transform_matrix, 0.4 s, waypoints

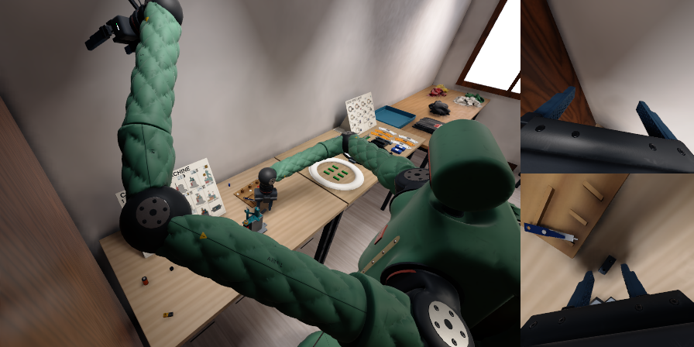R 649 -283 32, 1 0 -100, -82 -57 -1, 49. L 1008 76 788, 87 18 -47, 7 -97 -24, 110. Base. Camera 297 570 950, 33 -73 -60, -89 -46 6
right matrix: 0.572 -0.820 0.007 0.649 -0.820 -0.572 0.001 -0.283 0.004 -0.006 -1.000 0.032; gripper: 0.049
left matrix: 0.493 0.070 0.867 1.008 -0.173 -0.969 0.177 0.076 0.853 -0.237 -0.465 0.788; gripper: 0.110
base: 0.000 0.000 0.000

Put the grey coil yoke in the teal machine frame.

right matrix: 0.803 -0.596 0.006 0.646 -0.596 -0.803 -0.001 -0.283 0.005 -0.002 -1.000 0.032; gripper: 0.053
left matrix: 0.493 0.070 0.867 1.008 -0.172 -0.969 0.176 0.076 0.853 -0.236 -0.466 0.788
